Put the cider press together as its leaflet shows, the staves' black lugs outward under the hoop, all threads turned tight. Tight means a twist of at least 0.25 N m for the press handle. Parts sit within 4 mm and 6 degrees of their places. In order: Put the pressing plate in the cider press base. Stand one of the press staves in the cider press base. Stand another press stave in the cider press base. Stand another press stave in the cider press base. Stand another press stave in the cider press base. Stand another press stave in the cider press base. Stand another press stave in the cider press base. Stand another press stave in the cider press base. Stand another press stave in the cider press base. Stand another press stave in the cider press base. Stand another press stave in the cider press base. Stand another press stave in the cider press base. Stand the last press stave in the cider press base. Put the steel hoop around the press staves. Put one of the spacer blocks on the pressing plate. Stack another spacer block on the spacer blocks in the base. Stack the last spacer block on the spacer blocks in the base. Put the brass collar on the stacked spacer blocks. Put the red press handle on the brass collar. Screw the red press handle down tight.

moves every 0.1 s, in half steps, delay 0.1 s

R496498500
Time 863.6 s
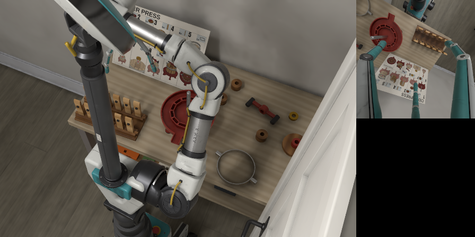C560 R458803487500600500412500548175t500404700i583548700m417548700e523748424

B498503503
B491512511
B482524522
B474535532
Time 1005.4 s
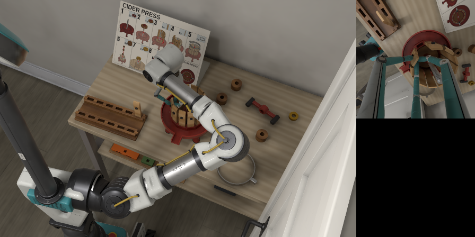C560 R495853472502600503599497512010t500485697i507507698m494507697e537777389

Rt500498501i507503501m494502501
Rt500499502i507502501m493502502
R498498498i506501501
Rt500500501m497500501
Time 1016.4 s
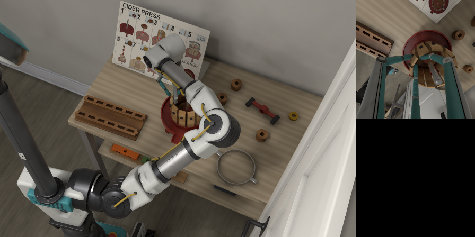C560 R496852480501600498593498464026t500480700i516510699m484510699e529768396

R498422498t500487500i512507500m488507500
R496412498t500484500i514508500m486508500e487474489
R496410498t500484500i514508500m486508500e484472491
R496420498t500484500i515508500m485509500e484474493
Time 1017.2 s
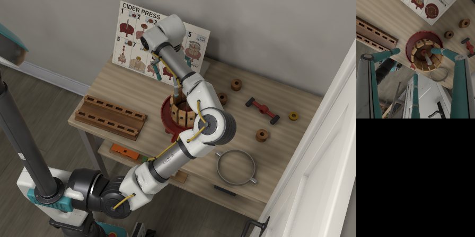C560 R496830480501600499593498464105t500441700i551530700m449529700e525761394

Rt500483500i514508500m485508500
Rt500483500i514508500m485509500
Rt500484500i514508500m485509500
Rt500486500i513508500m487507500
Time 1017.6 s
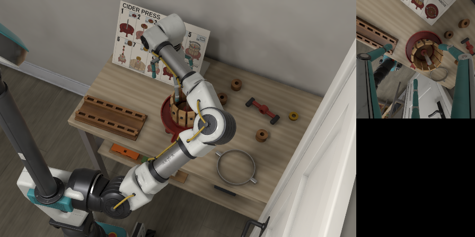C560 R496829480501600499593498464145t500421700i568539700m432539700e524761394

hold
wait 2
R496500498
Re504496500
hold
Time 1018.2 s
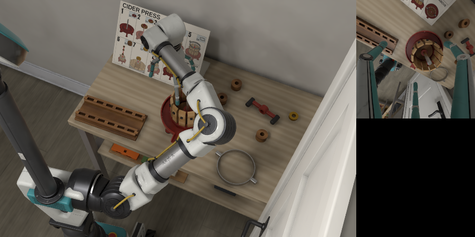C560 R496829480501600499593498464174t500407700i581547700m419546700e524761394

Re504486500
Re504484500
R498498500e504478500
Re506478500
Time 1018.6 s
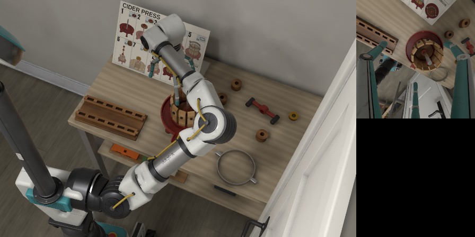C560 R496830480501600499593498464174t500407700i581547700m419546700e524759394

Re506476502
Re506474500
Re506472502
Re508470502
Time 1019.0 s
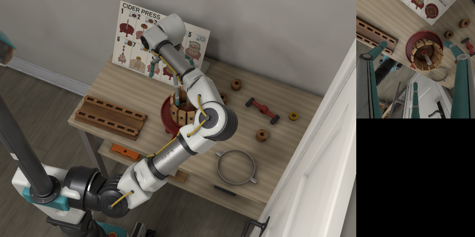C560 R496829480501600499593498464174t500407700i581547700m419546700e525754394

Re508466502
Re508466504
Re508466504
Re508466504
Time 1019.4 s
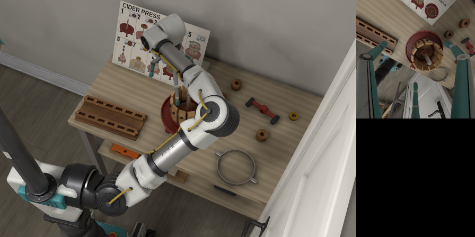C560 R496829480501600499593498464174t500407700i581547700m419546700e525747395

Re508466504
Re508466506
Re508466506
Re508466506
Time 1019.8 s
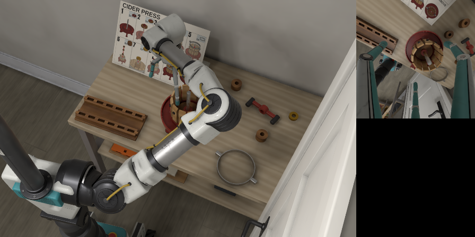C560 R496830480501600499593498463174t500407700i581547700m419546700e526741396

Re508466506
Re508468508
Re508468508
Re508468508
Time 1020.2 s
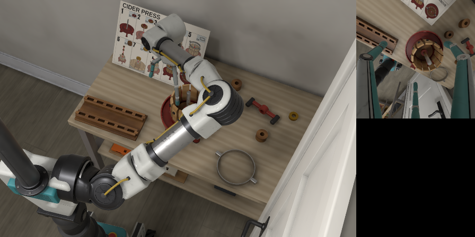C560 R496830480501600499593498464174t500407700i581547700m419546700e527735397

R498496498e506470508
Re506474506
Re506480506
Re506484504
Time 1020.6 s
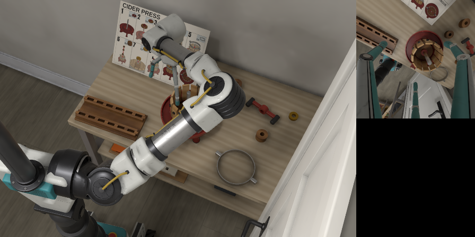C560 R496830480501600499593498464174t500407700i581547700m419546700e527729399

R496496498e504488504
Re504490502
hold
hold
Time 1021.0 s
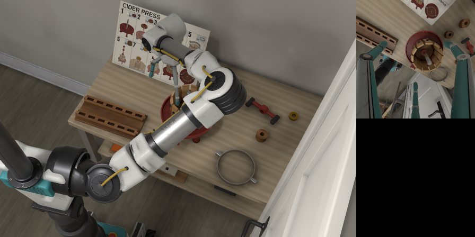C560 R496830480501600499593498464174t500407700i581547700m419546700e527726400

Re504500500
hold
hold
hold
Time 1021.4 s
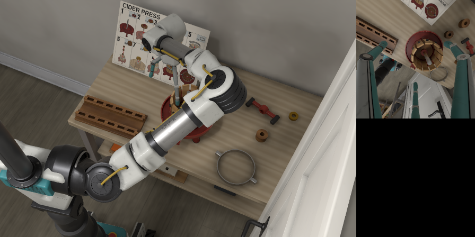C560 R496829480501600499593498464174t500407700i581547700m419546700e528725400

hold
B500501502
B503504511
B509510526
B514516542
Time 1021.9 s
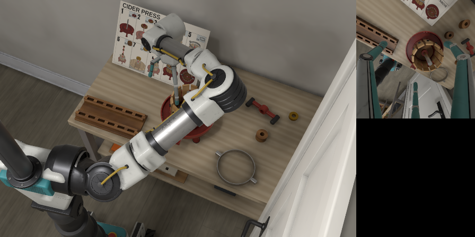C560 R495829481501600499594499465174t500407700i581547700m419546700e527725403

B517521556
B520523564
B521524567
B520523565
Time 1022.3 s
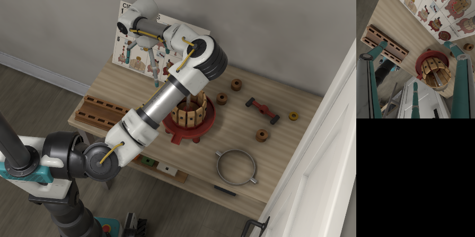C560 R469830503501600499598499479174t500407700i581547700m419546700e512724430

B518520557
B514515544
B509509528
hold
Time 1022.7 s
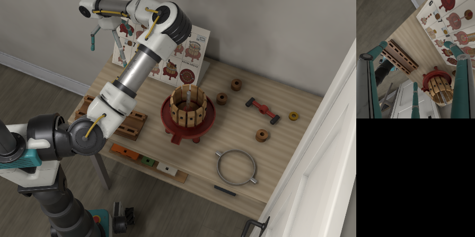C560 R436829521502600499600498496174t500407700i581547700m419546700e493725456

hold
hold
hold
hold
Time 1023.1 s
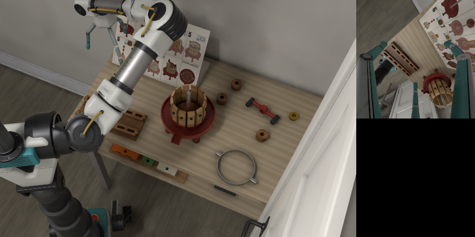C560 R435829522501600499600499498174t500407700i581547700m419546700e492725459

hold
hold
hold
hold
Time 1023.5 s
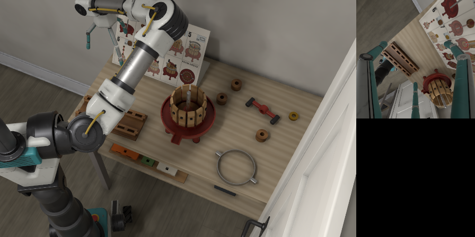C560 R434829523502600499600498498174t500407700i581547700m419546700e491725459

hold
R517498481e533526486
R538498464500502500500e566552468
R568500440e604580440
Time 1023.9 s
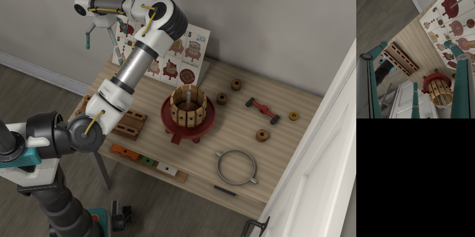C560 R434829522502600499600498498174t500407700i581547700m419546700e492725459

R591500423500504500500e621602417
R607500410500504500500e620602397
R614500406500504500500
R614500404500504500500
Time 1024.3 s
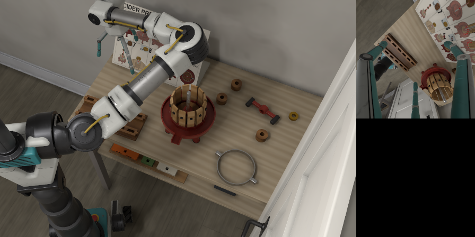C560 R448830511501600499600499496174t500407700i581547700m419546700e510740446

R610500402500504500500
R610500402500504498500
R612500402498504498500
R612500402498504498500
